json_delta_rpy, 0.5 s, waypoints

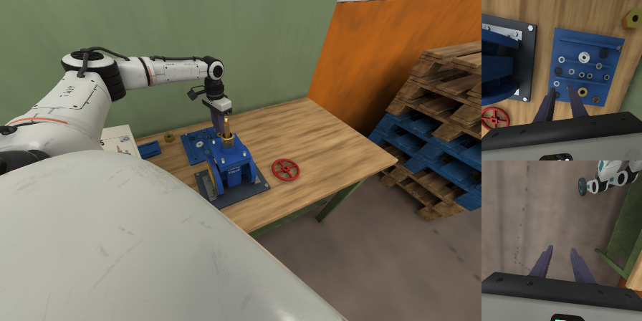R 382 -588 1128, 0 0 -100, 40 92 0, 45. L 501 483 880, 0 0 -100, 13 99 0, 31. Base. Head 40 49. Camera 130 50 1331, 50 43 -75, 64 -76 0

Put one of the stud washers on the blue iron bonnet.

{"right": {"position": {"x": -0.5, "y": -0.2, "z": 0.3}, "rotation": {"roll": 0.3, "pitch": -0.1, "yaw": 0.0}}, "left": {"position": {"x": 1.1, "y": -20.0, "z": -52.0}, "rotation": {"roll": 0.1, "pitch": 0.1, "yaw": -10.2}}}
